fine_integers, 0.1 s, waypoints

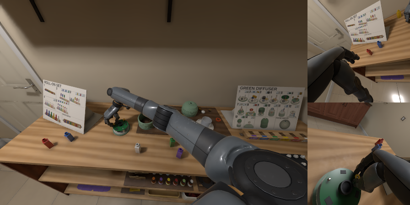R 667 8 61, 0 0 -100, -13 99 0, 10, tips 17 32 123, 25 59 124, 6 58 124, -13 41 62. L 427 429 291, -1 1 -100, -100 0 1, 96, tips 17 13 122, 29 -106 123, 6 -107 125, -18 -107 121. Base. Head -25 38. Camera 128 -36 612, 71 -34 -62, -43 -90 0
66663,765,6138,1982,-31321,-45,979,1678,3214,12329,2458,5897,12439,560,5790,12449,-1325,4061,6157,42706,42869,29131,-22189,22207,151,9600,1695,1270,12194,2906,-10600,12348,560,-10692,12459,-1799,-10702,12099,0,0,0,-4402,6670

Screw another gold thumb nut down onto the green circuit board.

66546,727,6120,66,-31384,-46,0,1756,4092,12092,2458,5497,12339,560,5298,12251,-1325,4061,5857,42682,42780,29110,-22212,22224,0,9600,1695,1270,12195,2906,-10600,12348,560,-10692,12459,-1799,-10702,12099,1,-13,-3,-4379,6670
